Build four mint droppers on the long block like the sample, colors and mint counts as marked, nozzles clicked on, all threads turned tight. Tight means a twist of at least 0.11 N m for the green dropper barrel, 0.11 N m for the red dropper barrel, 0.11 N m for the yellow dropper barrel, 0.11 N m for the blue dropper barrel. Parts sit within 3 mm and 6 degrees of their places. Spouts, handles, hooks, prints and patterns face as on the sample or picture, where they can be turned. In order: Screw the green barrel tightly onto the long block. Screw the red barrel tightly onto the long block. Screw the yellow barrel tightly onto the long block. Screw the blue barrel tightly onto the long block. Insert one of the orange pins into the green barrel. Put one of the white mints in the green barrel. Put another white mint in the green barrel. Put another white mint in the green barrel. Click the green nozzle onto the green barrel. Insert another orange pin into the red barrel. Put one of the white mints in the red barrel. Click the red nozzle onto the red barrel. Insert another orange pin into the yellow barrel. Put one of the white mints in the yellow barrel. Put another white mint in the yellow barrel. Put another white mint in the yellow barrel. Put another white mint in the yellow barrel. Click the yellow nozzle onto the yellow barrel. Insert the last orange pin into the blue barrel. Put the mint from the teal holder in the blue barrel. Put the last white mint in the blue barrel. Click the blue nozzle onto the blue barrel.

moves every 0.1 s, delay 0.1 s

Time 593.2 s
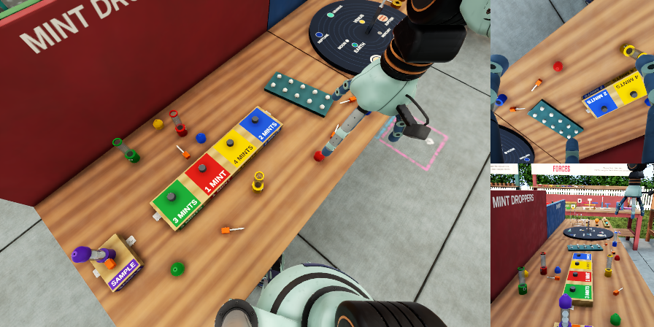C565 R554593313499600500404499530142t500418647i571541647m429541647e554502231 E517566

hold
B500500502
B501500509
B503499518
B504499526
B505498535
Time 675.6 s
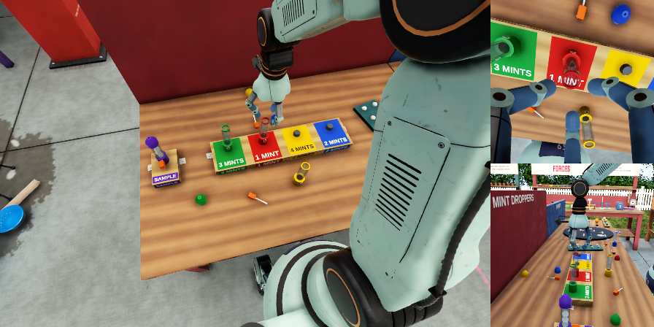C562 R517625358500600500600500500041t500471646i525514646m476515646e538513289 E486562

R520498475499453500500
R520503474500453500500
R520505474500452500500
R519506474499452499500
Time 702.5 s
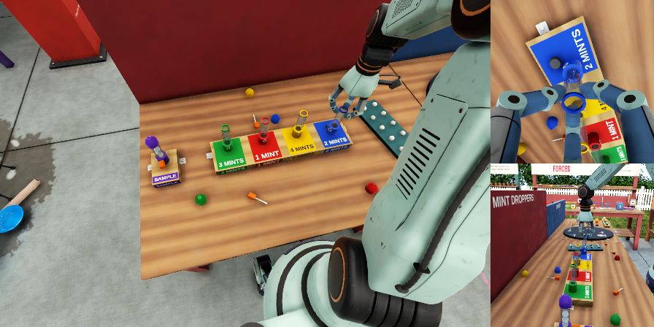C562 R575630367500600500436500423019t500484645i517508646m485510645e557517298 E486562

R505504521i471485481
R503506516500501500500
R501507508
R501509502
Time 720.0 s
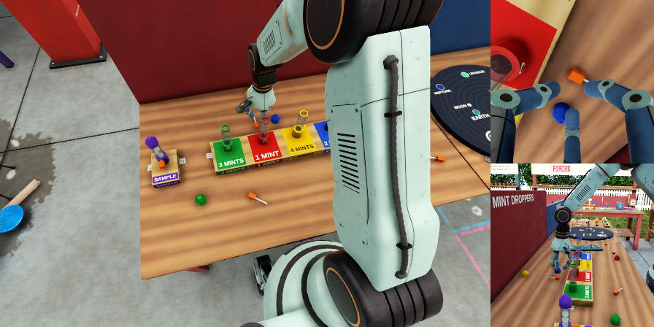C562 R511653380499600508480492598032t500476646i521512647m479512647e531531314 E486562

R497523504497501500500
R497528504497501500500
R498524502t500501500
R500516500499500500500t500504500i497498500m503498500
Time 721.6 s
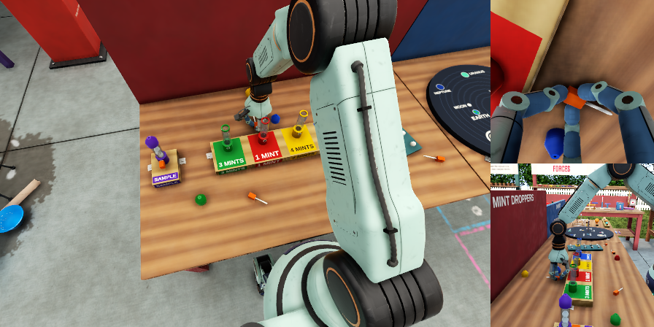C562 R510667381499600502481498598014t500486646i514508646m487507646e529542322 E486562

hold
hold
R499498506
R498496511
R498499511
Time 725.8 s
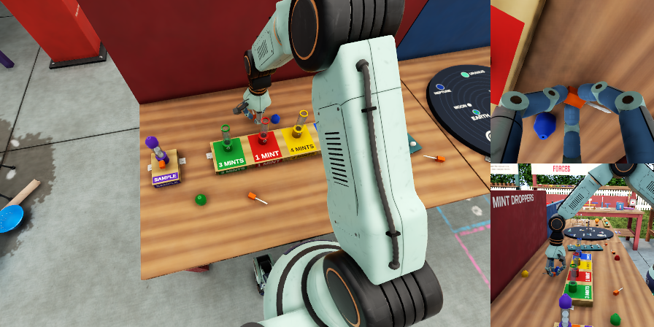C562 R508659385499600508480492598014t500486645i514508645m487507645e529539320 E486562

R498443492
R497440488m513493493
R496441480
R494445472499499500500
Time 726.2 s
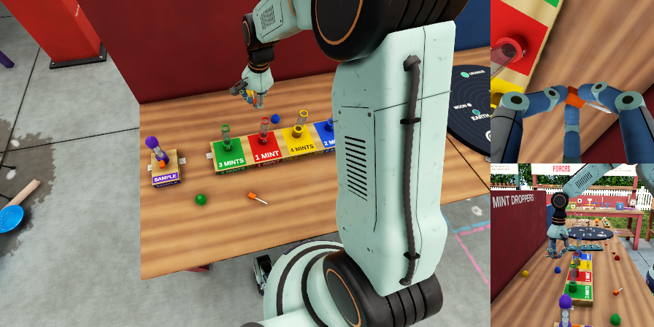C562 R507634381498600508480492598013t500486645i514508645m487507645e532527309 E486562

R491455462
R488467453
R486484445
R485499441
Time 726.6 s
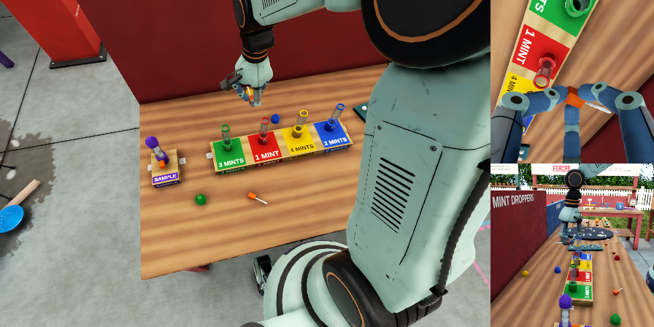C562 R503616363498600508479492597013t500486645i514508645m487507645e535514291 E486562

R484514443
R483525446500499500500
R483534451
R483540457
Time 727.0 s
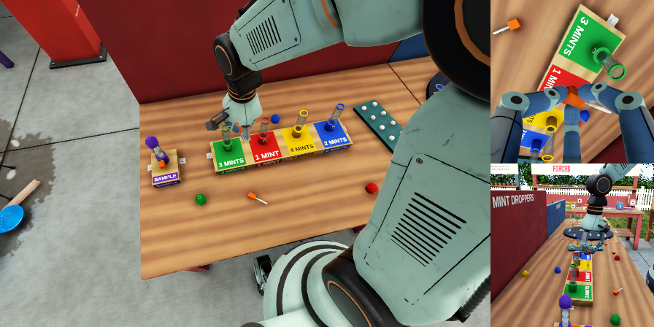C562 R496624339499600509478491597013t500486645i514508645m487507645e536508278 E486562

R482547466
R482552477499500501500
R483548495
R486539511
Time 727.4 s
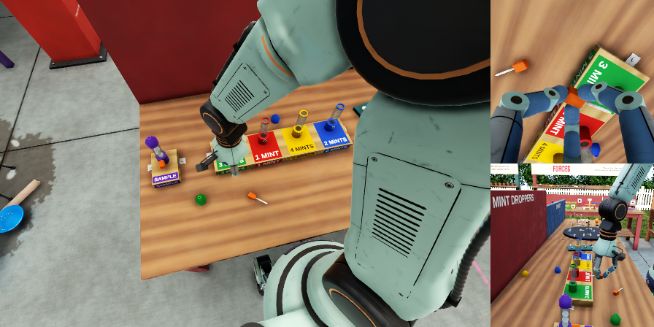C562 R488645326499600508478492597013t500486645i514508645m487507645e528512282 E486562

R491525516
R495514515i486494493m513494493
R498505508
R500501503
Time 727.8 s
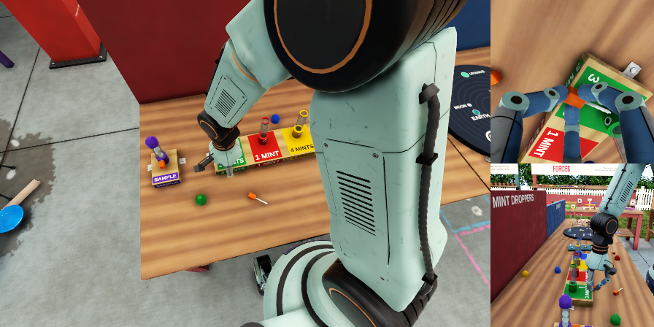C562 R485655332498600508478492597013t500486645i514508645m487507645e519519293 E486562

R500500500500499500500
R500500500
hold
hold
R502500500
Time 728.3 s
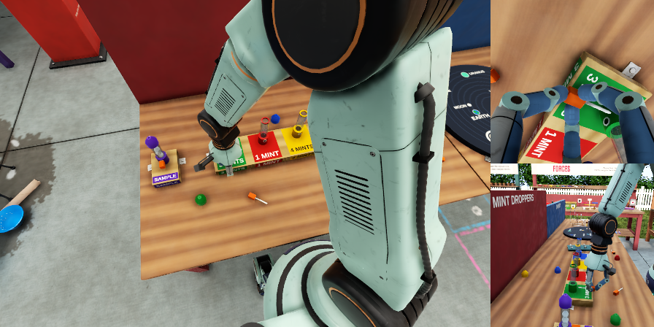C562 R485655332498600508477492597013t500486645i514508645m487507645e519520293 E486562

R505500501
R506500502
R505500502
R505500502499500500500m514495493
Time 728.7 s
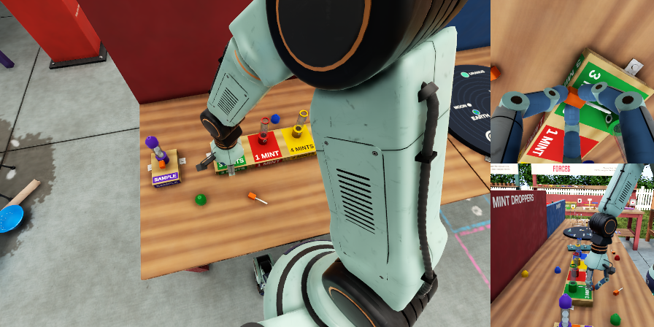C562 R486655333498600508478492597013t500486645i514508645m487507645e520520293 E486562

R505500503
R503500505
R501500505
R499500505
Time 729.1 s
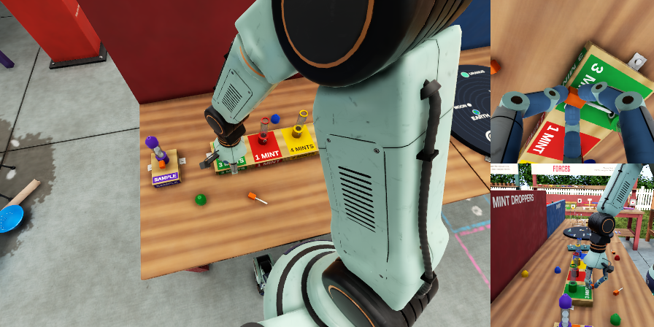C562 R488655334498600507478493597013t500486645i514508645m488507645e521520294 E486562

R499500506
R499500506
R499500506
R499500505
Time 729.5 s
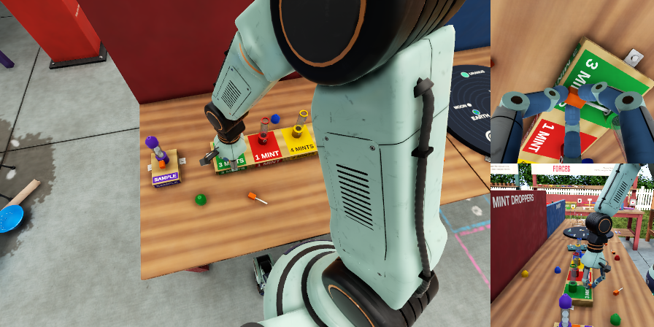C562 R488655336498600507478493597013t500486645i514508645m488507645e521520295 E486562

R499500505
R498500506
R498500506
R499500505
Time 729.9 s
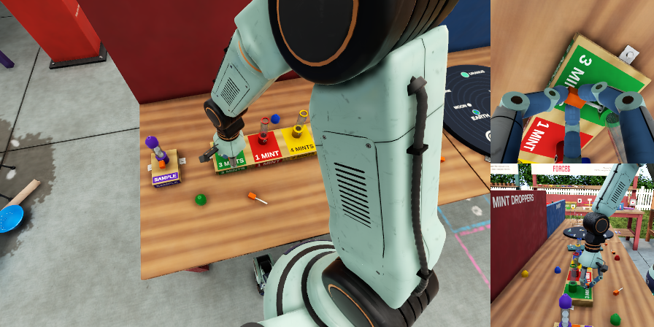C562 R487655339498600507478493597013t500486645i514508645m488507645e520521296 E486562

R499500505
R499500505
R498500506
R498500506
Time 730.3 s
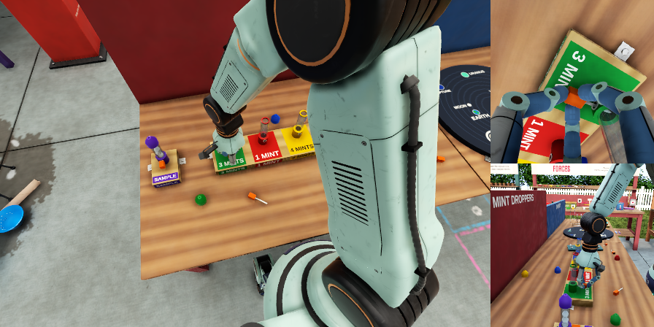C562 R487655341498600507477493597013t500486645i514508645m488507645e520522297 E486562

R499500505
R499500505
R499500505
R499500504
